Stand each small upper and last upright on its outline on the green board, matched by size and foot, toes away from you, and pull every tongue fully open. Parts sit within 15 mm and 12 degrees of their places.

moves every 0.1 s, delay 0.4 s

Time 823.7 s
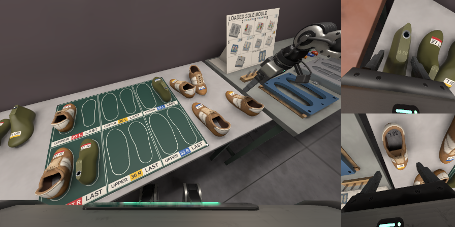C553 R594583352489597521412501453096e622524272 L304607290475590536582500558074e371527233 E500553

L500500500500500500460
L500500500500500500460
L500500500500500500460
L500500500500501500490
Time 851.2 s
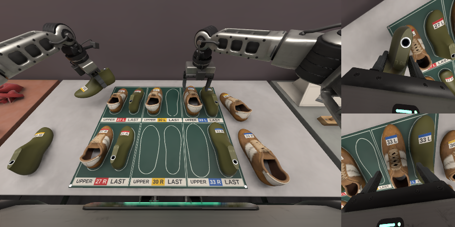C553 R533589356500600500600500501095e583526304 L424588364511599510565500424053e395536289 E500553

R539504492499496500500 L548499492500538500500
R539505492499496500500 L547499492500538500500
R539505492500496500500 L547499492500538500500
R538505492500496500500 L547499492500538500500
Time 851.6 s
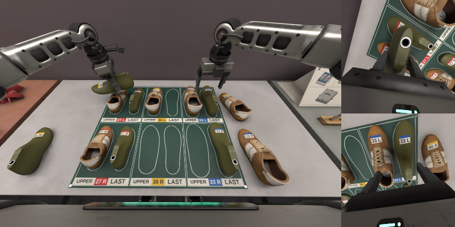C553 R549587353500600501600500508095e596525298 L445589360516599502511500401053e403536295 E500553

R537505493500496499500 L547499492500538500500
R534504494500496499500e516499484 L547499492500539500500
R528504494500496500500e512498488 L547499493500539500500
R521503495 L546499493500538500500
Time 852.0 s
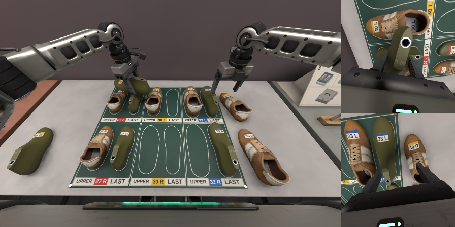C553 R567589349499600500599501514095e607526290 L466589356514599493453500411053e415536303 E500553

R513502497500499500500 L544503493500536500500
R506502499 L541508494500534500500
L534513495500528499500
L525515496501521499500
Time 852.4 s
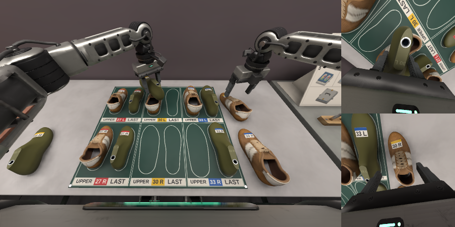C553 R579590347500600500598500519095e613526283 L487588353507599486412500453053e433536308 E500553

L514514498501513500500
L507510499500506500500
L503504500500502500500
L500500500
